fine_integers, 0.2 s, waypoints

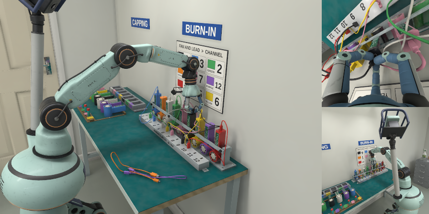R 608 -79 166, -2 -17 -99, 88 47 -9, 4, tips 0 -13 133, 4 3 125, -10 8 134. Base. Camera -134 -1077 683, 45 81 -37, 87 -49 -1
60841,-7895,16576,15692,26252,-2357,439,0,-1295,13345,375,284,12514,-1003,815,13414,0,0,0

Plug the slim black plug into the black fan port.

60848,-7580,15876,15456,26377,-2346,52,0,411,12108,-525,-316,11914,1208,-642,11324,-12,-1,3
